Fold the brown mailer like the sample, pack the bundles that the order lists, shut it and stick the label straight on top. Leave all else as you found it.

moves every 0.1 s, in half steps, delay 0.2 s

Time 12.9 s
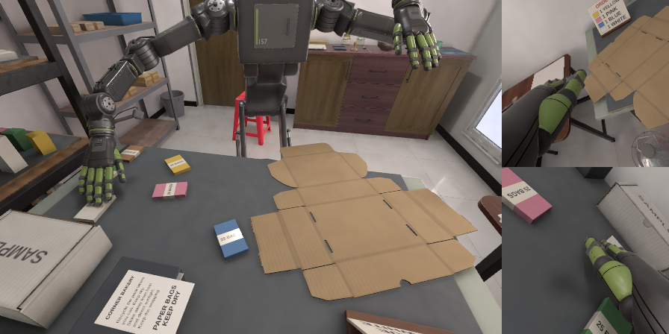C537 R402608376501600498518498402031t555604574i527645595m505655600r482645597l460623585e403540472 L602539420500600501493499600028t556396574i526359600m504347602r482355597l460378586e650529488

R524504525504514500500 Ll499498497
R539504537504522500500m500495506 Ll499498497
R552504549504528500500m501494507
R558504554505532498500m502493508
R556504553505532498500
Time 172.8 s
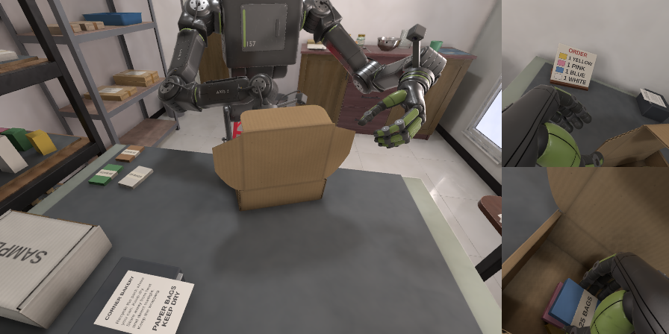C537 R517596371500600500518500402047t515511624i521574625m504573626r487573621l473570609e442560425 L564556359416553486481497598040t515481624i521426625m504426626r487425621l473423609e608558461

R497500501
hold
Re508516512
R499500502e522538526
Re531550536
Re536550538
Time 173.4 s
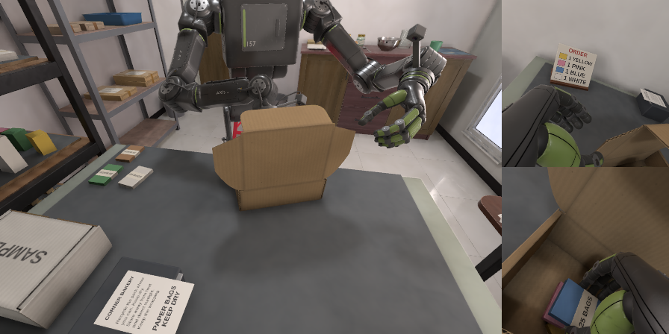C537 R517596371500600500518500402047t515511624i521574625m504573626r487573621l473570609e444563428 L565556359416553486481497598040t515481624i521426625m504426626r487425621l473423609e608558461

R497500501e540546540
R498500499498500499500e546542542
Re547538543
R497500501e540526534
Re522512515
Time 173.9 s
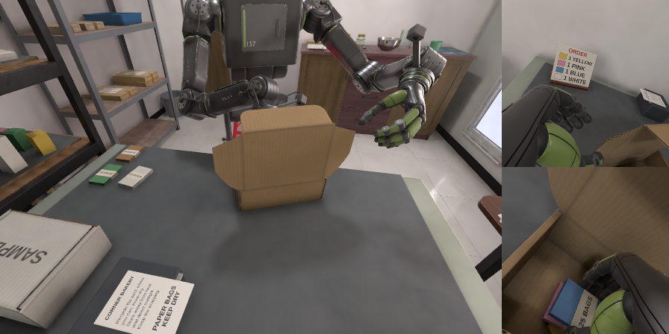C537 R517596371500600500518500402047t515511624i521574625m504573625r487573621l473570609e455575439 L565556359416553486481497598040t515481624i521426625m504426626r487425621l473423609e608558461

hold
hold
hold
R499486502t500511499i499496499m500496499r500499500e493490486
R499468504t500503500i500499500m500499500e483478472
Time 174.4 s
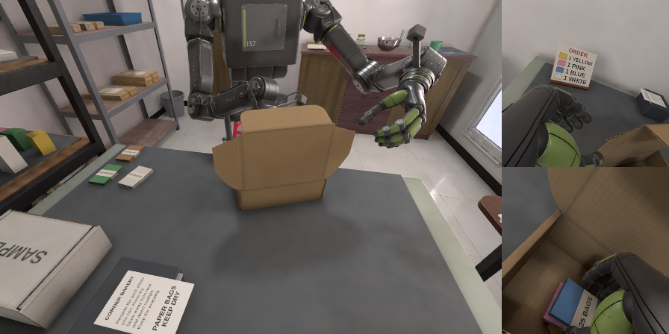C537 R517596371500600500518500402047t515511624i521574625m504573625r487573621l473570609e457577441 L565556359416553486481497598040t515481624i521426625m504426626r487425621l473423609e608558461

R496432505t500498500i500502500m500501500r500501500l500502500e474458451
R489406511500498500500t500496500i500504500m500504500r500504500l500504500e474448446
R454422512500488500500t500494500i500509500m500509500r500509500l500509500e451464467
R418456512502476501500t500487500i500517500m500518500r500518500l500522499
R394484511502468501500t500493500i500514500
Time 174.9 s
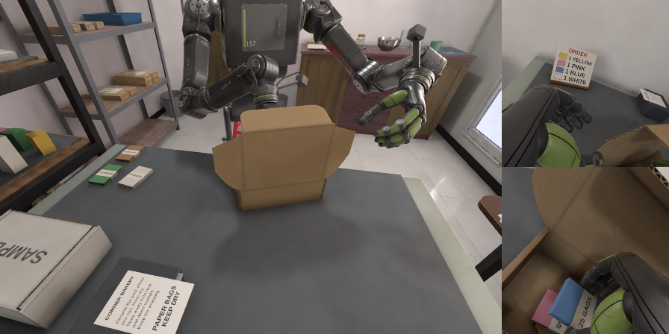C537 R514581373500600499522499402057t515507624i521579626m504578626r487577622l473575609e449568431 L565556359416553486481497598040t515481624i521426625m504426626r487425621l473423609e608558461

R386492510500466500500t500498500m500508500l500511498
R388498511500468500500i500502500l500502499
R388498511500468500500
R388498511500466500500
R390498510500466500500l499503499
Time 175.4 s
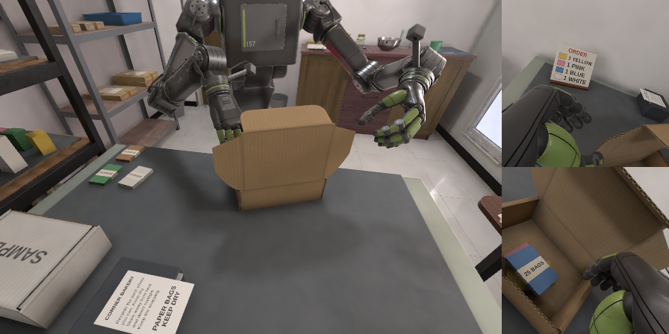C537 R484579375500600500549500413077t515501624i521593626m504592626r487592622l473591608e421566440 L564556359416553486481497598040t515481624i521426625m504426626r487425621l473423609e608558461

R389498509500468500500
R389498509500468500500
R388498511500466500500
R390498512500466500500
R390496510501466503500e463470528
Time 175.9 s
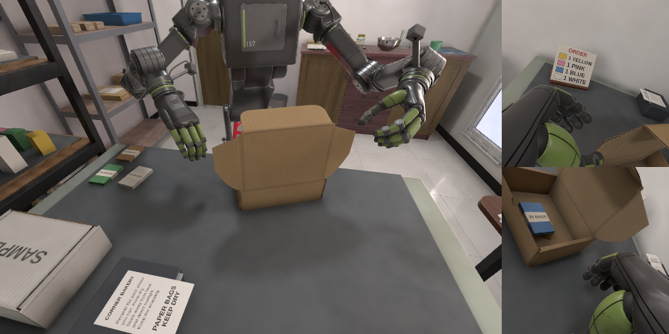C537 R454579378500600500574499432077t515501624i521593626m504592626r487592622l472594607e398556453 L564556359416553486481497598040t515481624i521426625m504426626r487425621l473423609e608558461

R390498510501466503500
R392500511500466500500
R395506509499468502500
R413536508499474502500
R437562507499480502500
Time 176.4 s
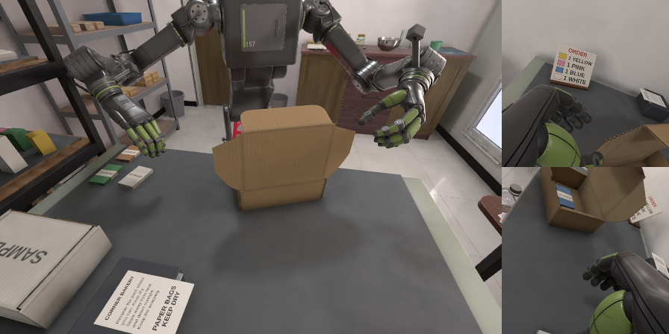C537 R425580380501600500591499458077t515501624i521593626m504592626r487592622l472594607e390548459 L564556359417553486481497598040t515481624i521426625m504426626r487425621l473423609e608558461

R468566504501488503500
R490552503
R501526503
R503508503
hold
